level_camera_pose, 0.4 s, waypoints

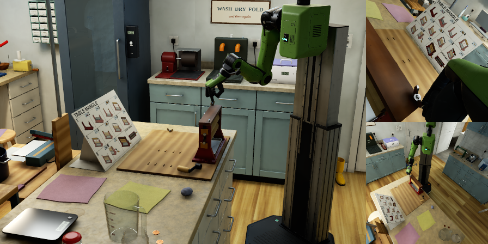R 153 663 2167, 0 100 1, -98 0 -22, 0, tips 21 44 80, 17 50 125, 6 43 74, -10 40 66. Base. Camera 889, 0 34 94, 100 1 0
R538666792500600501402500478000t500500500i500500500m500500500r500500500 B500500500

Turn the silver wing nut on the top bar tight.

R541666789500600500404500473000t500500501i500494498r501500501 B500500499
